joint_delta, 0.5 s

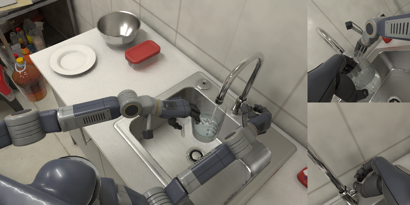R joints 69 45 -17 65 39 -39 42, 525 -720 1038, 89 5 -45, 11 -99 10, 6, tips 15 39 124, 21 58 126, 5 61 126, -13 53 122, -28 55 110. L joints -49 78 -51 23 65 -28 -17, 425 -482 1043, 14 -46 -88, -22 85 -48, 44, tips 15 -15 124, 20 -77 125, 4 -71 125, -12 -73 122, -28 -83 109. Torso joints 602. Camera -86 -378 1783, 62 2 -78, 9 -99 4

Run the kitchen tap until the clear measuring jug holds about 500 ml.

R501498500504503493501494t507522491i499488495m500484492r500500500l500500500 L506495497513494506508485t501452481i501520496m501518492r501506499l500505501
